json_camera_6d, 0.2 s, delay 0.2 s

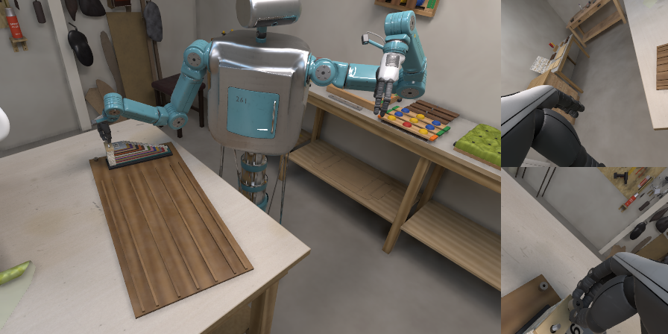R -610 -122 1476, -7 81 58, -66 -47 58, 9, tips 13 31 124, 24 57 125, 6 54 125. L 372 -189 1015, -6 80 59, 23 -57 79, 96, tips 15 12 123, 21 -106 124, 4 -106 125. Base. Camera 937, 5 -81 -59
{"right": {"position": [-0.610, -0.122, 1.476], "rotation": [-0.746, 0.346, -0.569, -0.663, -0.472, 0.581], "gripper": 0.009, "thumb": [0.013, 0.031, 0.124], "index": [0.024, 0.057, 0.125], "middle": [0.006, 0.054, 0.125]}, "left": {"position": [0.372, -0.189, 1.015], "rotation": [-0.971, -0.182, 0.153, 0.231, -0.565, 0.792], "gripper": 0.096, "thumb": [0.015, 0.012, 0.123], "index": [0.021, -0.106, 0.124], "middle": [0.004, -0.106, 0.125]}, "base": [0.000, 0.000, 0.000]}

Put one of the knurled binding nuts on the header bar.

{"right": {"position": [-0.608, -0.121, 1.476], "rotation": [-0.950, 0.138, -0.280, -0.307, -0.575, 0.758], "gripper": 0.000, "thumb": [0.018, 0.041, 0.122], "index": [0.022, 0.051, 0.123], "middle": [0.006, 0.053, 0.124]}, "left": {"position": [0.372, -0.189, 1.015], "rotation": [-0.971, -0.182, 0.153, 0.231, -0.566, 0.792], "gripper": 0.096, "thumb": [0.015, 0.012, 0.123], "index": [0.021, -0.106, 0.124], "middle": [0.004, -0.106, 0.125]}, "base": [0.000, 0.000, 0.000]}
